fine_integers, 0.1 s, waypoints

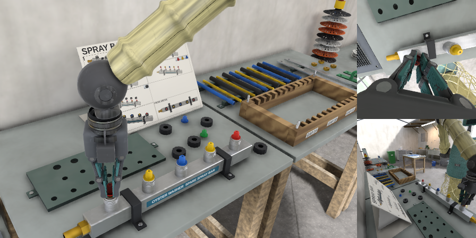R 694 199 127, -1 0 -100, -67 -74 1, 11. Base. Camera 273 530 613, 52 -68 -52, -77 -63 6
69383,19926,12743,29262,-11273,-60,1137,0,0,0

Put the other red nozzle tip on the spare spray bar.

69384,20009,12182,27868,-14390,-72,842,0,0,1
